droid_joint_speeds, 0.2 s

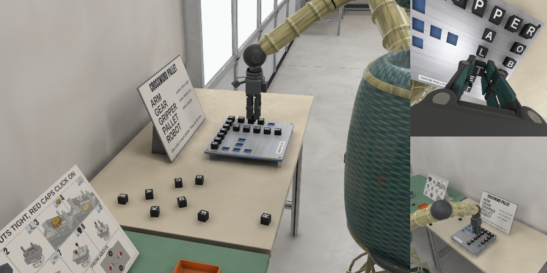R joints 142 46 20 113 -65 -55 19, 665 -366 122, 1 1 -100, 32 -95 -1, 24. Torso joints 633. Base. Camera -72 1139 833, 49 -76 -43, -85 -52 -4

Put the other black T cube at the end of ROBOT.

[0.27, 0.36, -0.34, 0.03, -0.15, -0.09, -0.14, 1.00, 0.002, 0.000, 0.000, 0.00]
